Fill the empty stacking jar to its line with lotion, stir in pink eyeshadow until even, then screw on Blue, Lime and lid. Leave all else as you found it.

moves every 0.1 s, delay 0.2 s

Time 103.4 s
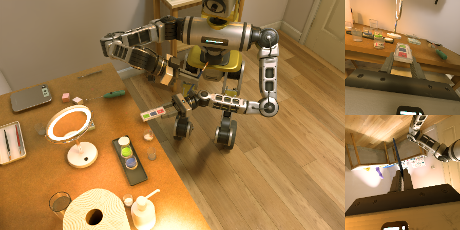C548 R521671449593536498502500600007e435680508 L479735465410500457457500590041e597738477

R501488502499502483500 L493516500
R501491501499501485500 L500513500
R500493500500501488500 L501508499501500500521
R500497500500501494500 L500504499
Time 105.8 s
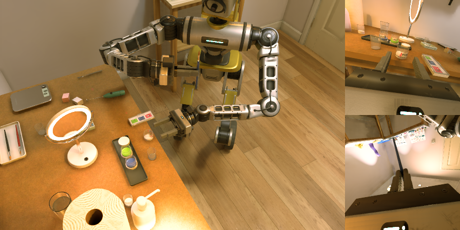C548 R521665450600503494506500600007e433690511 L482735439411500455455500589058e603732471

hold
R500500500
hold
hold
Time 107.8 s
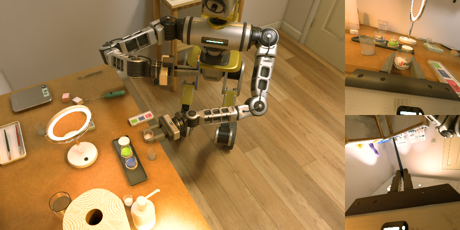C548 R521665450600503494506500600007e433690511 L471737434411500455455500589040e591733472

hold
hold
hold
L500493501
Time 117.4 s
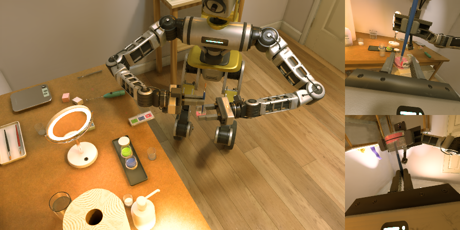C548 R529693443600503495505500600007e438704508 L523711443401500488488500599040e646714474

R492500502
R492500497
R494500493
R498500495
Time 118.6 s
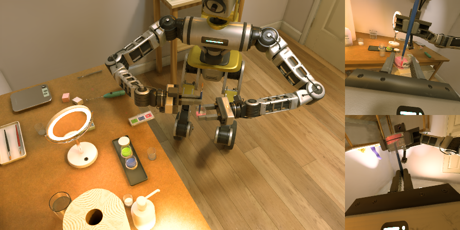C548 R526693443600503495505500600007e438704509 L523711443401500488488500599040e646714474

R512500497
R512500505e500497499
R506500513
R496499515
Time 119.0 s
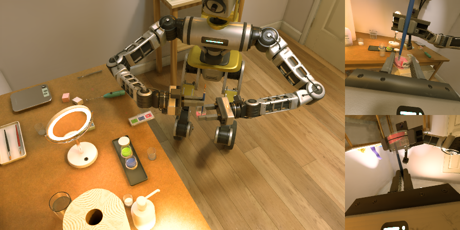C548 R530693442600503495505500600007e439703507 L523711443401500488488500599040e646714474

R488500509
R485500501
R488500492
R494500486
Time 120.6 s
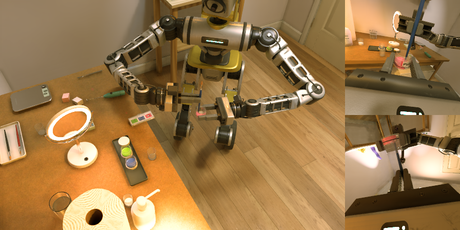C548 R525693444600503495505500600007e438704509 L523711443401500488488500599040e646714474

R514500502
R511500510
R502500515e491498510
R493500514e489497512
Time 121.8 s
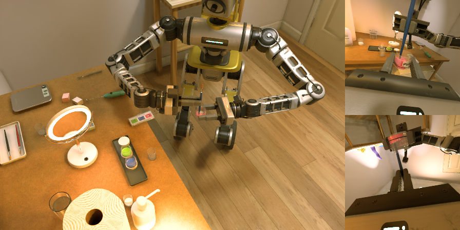C548 R527693441600503495505500600007e440703506 L523711443401500488488500599040e646714474

R500500515
R491500513
R486500504
R485500495
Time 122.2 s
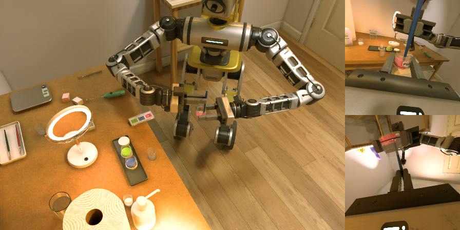C548 R529693446600503494506500600007e437704510 L523711443401500488488500599040e646714474

R492500488
R501500485
R510500489
R515500496
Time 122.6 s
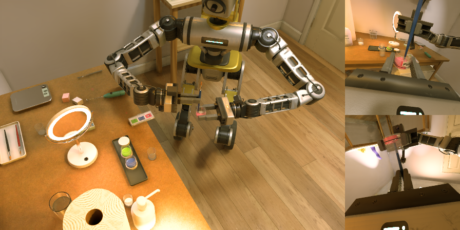C548 R525693442600503495505500600007e438704508 L523711443401500488488500599040e646714474

R514500505
R508500513e495498506
R497500514e491497510
R489500510
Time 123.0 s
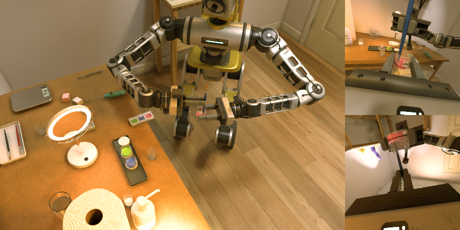C548 R531693443600503495505500600007e439704507 L523711443401500488488500599040e646714474

R487500502
R490499494
R497500490
R503500490
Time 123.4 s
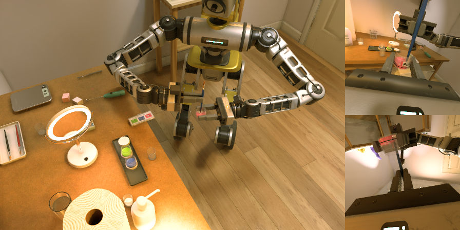C548 R526693446600503495505500600007e437703510 L523711443401500488488500599040e646714474

R506500495
R508500500
R507500504
R503500506
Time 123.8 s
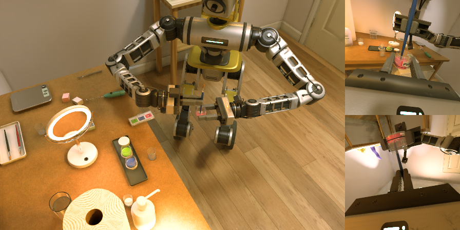C548 R528693443600503495505500600007e439703508 L523711443401500488488500599040e646714474

R498500507
R494500505
R493500500
R493500496
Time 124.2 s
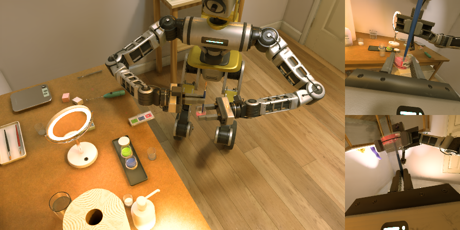C548 R528693445600503495505500600007e437703510 L523711443401500488488500599040e646714474

R497500493
R501500491
R503500494
hold
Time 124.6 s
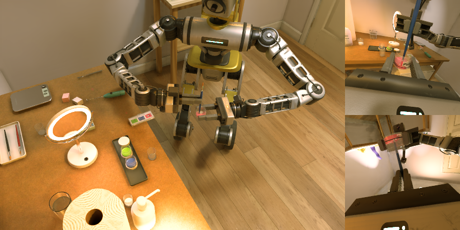C548 R526693443600503495505500600007e438703508 L523711443401500488488500599040e646714474

R500500500
hold
hold
hold
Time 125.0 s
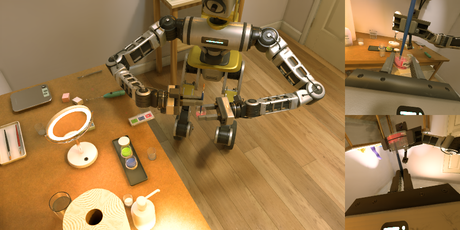C548 R527693442600503495505500600007e439703508 L523711443401500488488500599040e646714474

R501500500
R506500500
R510500501
R509500507
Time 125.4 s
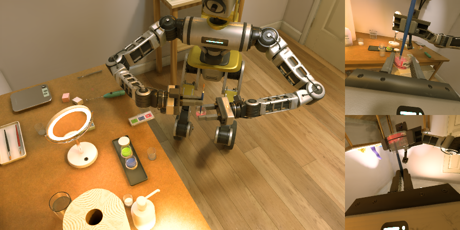C548 R528693442600503495505500600007e439704507 L523711443401500488488500599040e646714474

R505500512
R496500512
R487500508
R485500499
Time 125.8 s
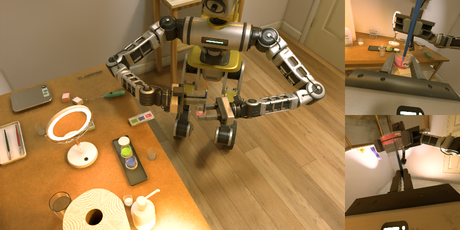C548 R529693446600503495505500600007e437704509 L523711443401500488488500599040e646714474

R488500490
R498500485
R507500486e509496487
R513500493
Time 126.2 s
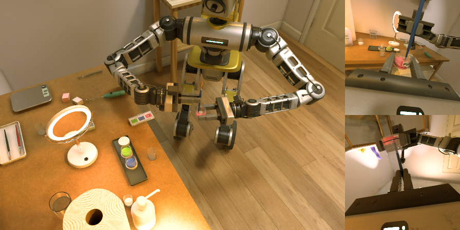C548 R525693444600503495505500600007e438704509 L523711443401500488488500599040e646714474

R515500502
R511500511
R503500515
R492500513
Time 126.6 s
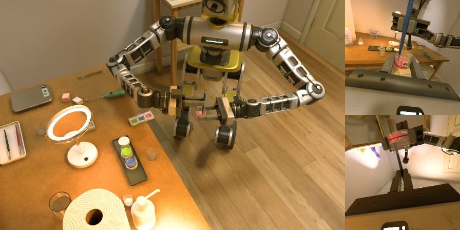C548 R531693443600503495505500600007e439703507 L523711443401500488488500599040e646714474

R485500507
R485500497
R490500488
R500500485
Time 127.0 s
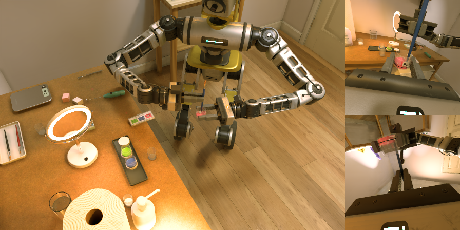C548 R526693447600503494506500600007e436703511 L523711443401500488488500599040e646714474

R509500487
R514500495
R514500504
R509500512
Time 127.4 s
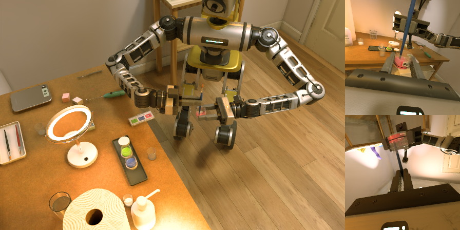C548 R527693441600503495505500600007e440703506 L523711443401500488488500599040e646714474

R500500515
R491500512
R485500505
R486500495
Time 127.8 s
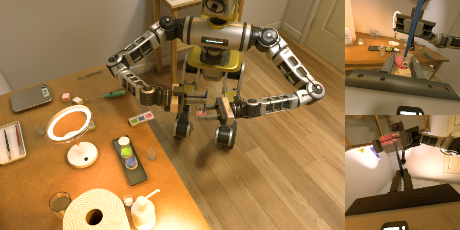C548 R530693446600503495505500600007e437704510 L523711443401500488488500599040e646714474

R491500487
R501499485
R510499488e508496488
R515500497
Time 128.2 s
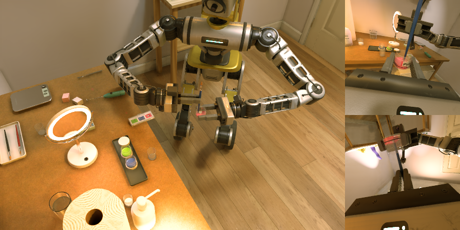C548 R525693442600503495505500600007e438704508 L523711443401500488488500599040e646714474

R514500506
R507501513
R498501515
R490500511
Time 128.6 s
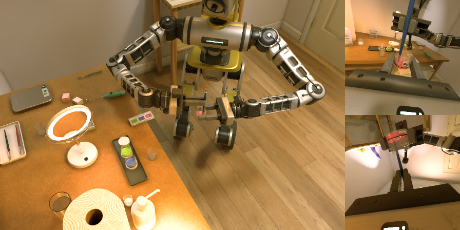C548 R530693444600503495505500600007e439703508 L523711443401500488488500599040e646714474

R485499503
R487500493
R493500486
R503500485
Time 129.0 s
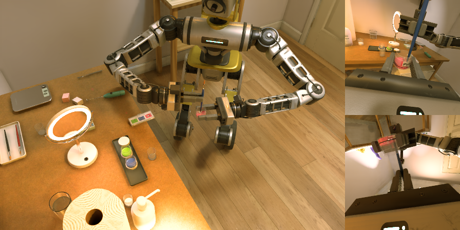C548 R525693445600503495505500600007e436703511 L523711443401500488488500599040e646714474

R512500489
R515500499
R513500508
R505500514
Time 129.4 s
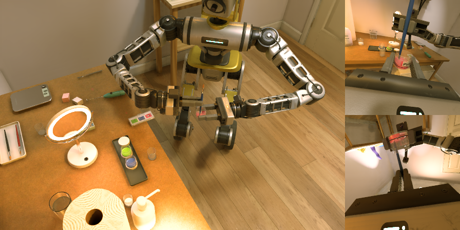C548 R528693441600503495505500600007e440703506 L523711443401500488488500599040e646714474

R496500515
R489500508
R486500500
R490500492
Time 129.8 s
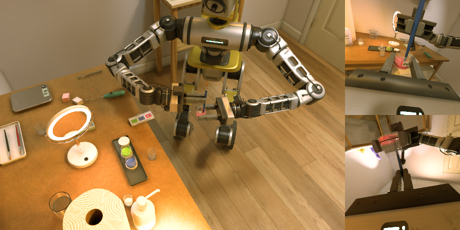C548 R529693446600503494506500600007e437704510 L523711443401500488488500599040e646714474

R497500488
R505500490
R509500495
R508500501
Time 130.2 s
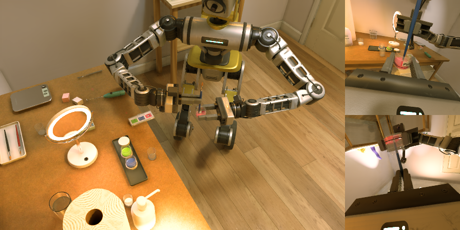C548 R526693443600503495505500600007e438704508 L523711443401500488488500599040e646714474

R505500506
R501500508e495497505
R498500507
R494500503
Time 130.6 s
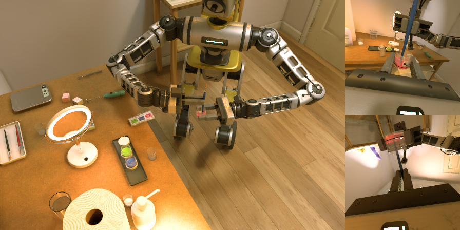C548 R529693444600503495505500600007e438704508 L523711443401500488488500599040e646714474

R493500500
R494500495
R498500492
R504500492
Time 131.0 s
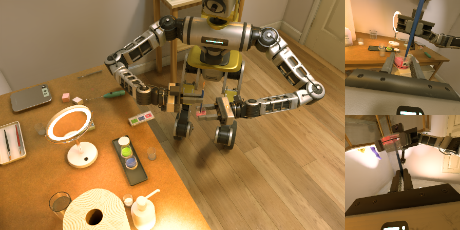C548 R526693444600503495505500600007e437703509 L523711443401500488488500599040e646714474

R507500495
R506500498
hold
hold
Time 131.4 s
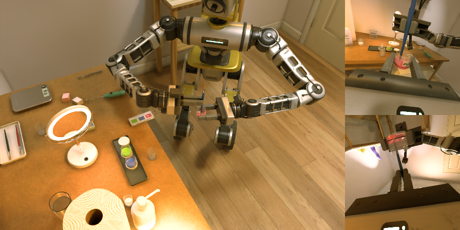C548 R528693442600503495505500600007e439703507 L523711443401500488488500599040e646714474

hold
hold
R504500503
R507500508
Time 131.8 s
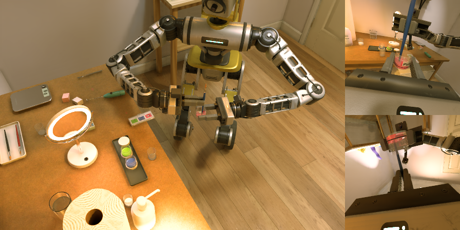C548 R528693442600503495505500600007e439703507 L523711443401500488488500599040e646714474

R502500512
R494500512
R488500505
R485500497
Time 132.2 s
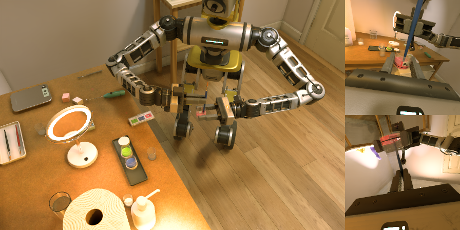C548 R529693446600503495505500600007e437704510 L523711443401500488488500599040e646714474

R491500489
R499500484
R509500488
R515500495
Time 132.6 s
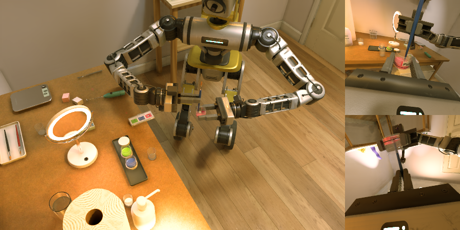C548 R525693443600503495505500600007e438704509 L523711443401500488488500599040e646714474

R514500504
R509500512
R499500515
R491500513
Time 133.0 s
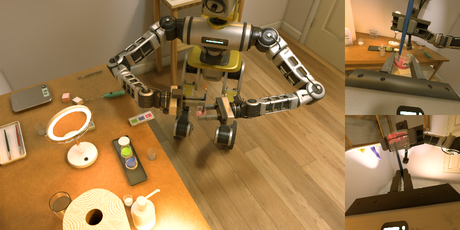C548 R530693443600503495505500600007e439704507 L523711443401500488488500599040e646714474

R485500504e492496509
R485500495
R493500487
R502500484
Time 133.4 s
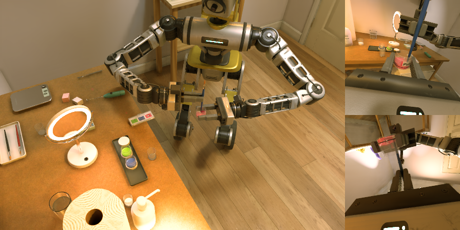C548 R526693446600503495505500600007e436703511 L523711443401500488488500599040e646714474

R510500489
R515500497
R513500506
R508500513
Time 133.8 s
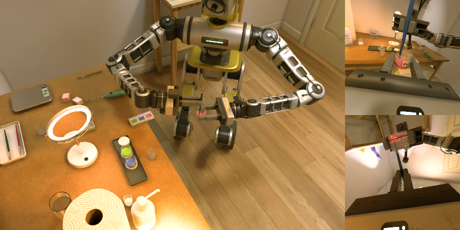C548 R528693441600503495505500600007e440703506 L523711443401500488488500599040e646714474

R497500515
R489499512
R485500502
R486500493
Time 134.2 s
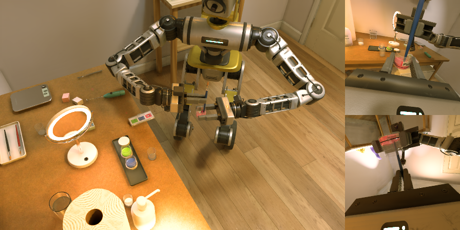C548 R529693446600503494506500600007e437704510 L523711443401500488488500599040e646714474

R494500487
R504500485
R512500490
R516500498
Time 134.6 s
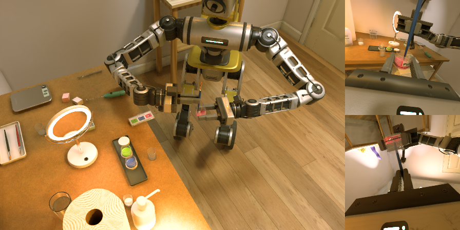C548 R525693443600503495505500600007e438704508 L523711443401500488488500599040e646714474

R512500508
R506500514
R495500514
R488500510
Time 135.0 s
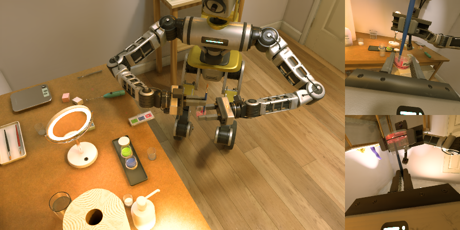C548 R530693443600503495505500600007e439704508 L523711443401500488488500599040e646714474

R485500500e494496506
R487500491
R496500486
R505500486
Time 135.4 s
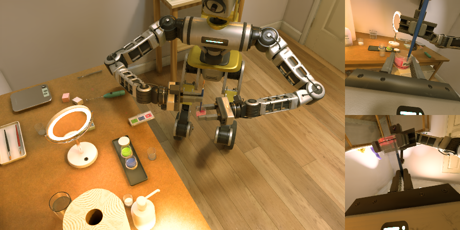C548 R526693446600503495505500600007e436703510 L523711443401500488488500599040e646714474

R513500492
R516500500
R511500509
R504500515
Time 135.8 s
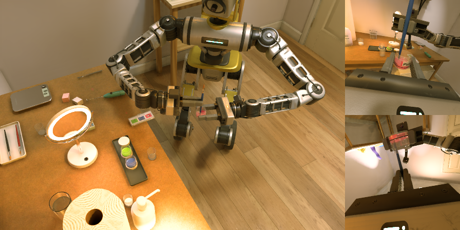C548 R528693441600503495505500600007e440703506 L523711443401500488488500599040e646714474

R494500514
R486500508
R486500498
R490500490
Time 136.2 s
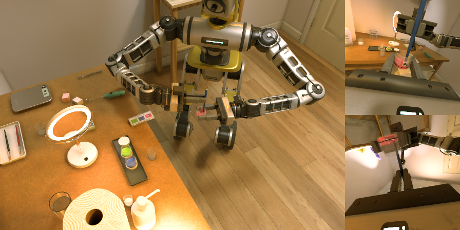C548 R528693447600503494506500600007e436704511 L523711443401500488488500599040e646714474

R499500487
R507500489
R510500496
R509500503
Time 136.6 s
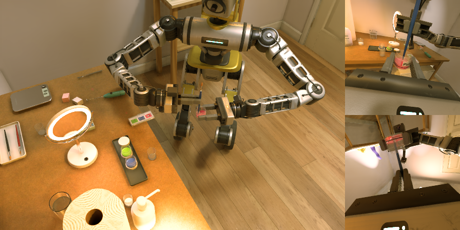C548 R527693442600503495505500600007e439704508 L523711443401500488488500599040e646714474

R505500507
R500500508
R496500506
R494500503
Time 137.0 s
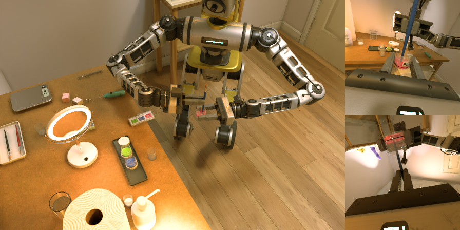C548 R529693444600503495505500600007e438704509 L523711443401500488488500599040e646714474

R494500499
R495500495
R499500492
R504500493
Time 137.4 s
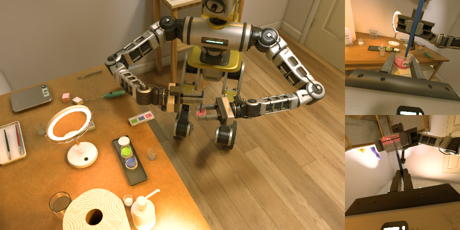C548 R526693444600503495505500600007e437704509 L523711443401500488488500599040e646714474

R508500497
R509500501
hold
R502500501
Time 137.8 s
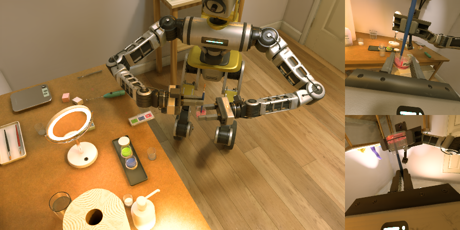C548 R529693442600503495505500600007e439704507 L523711443401500488488500599040e646714474

hold
hold
hold
hold
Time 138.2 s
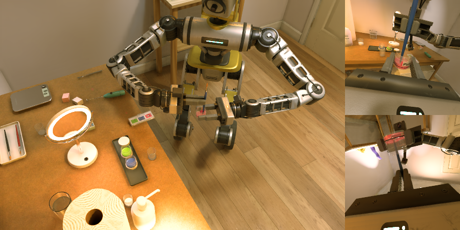C548 R530693443600503495505500600007e439704507 L523711443401500488488500599040e646714474

hold
hold
R500500503500500498500
R501500506501500496500
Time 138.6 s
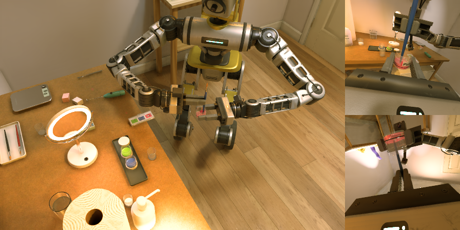C548 R530693443600503495505500600007e439704507 L523711443401500488488500599040e646714474

R499499507503500497500e496499505
R497498506505500500500
R494498505505500503500
R492499502504500505500
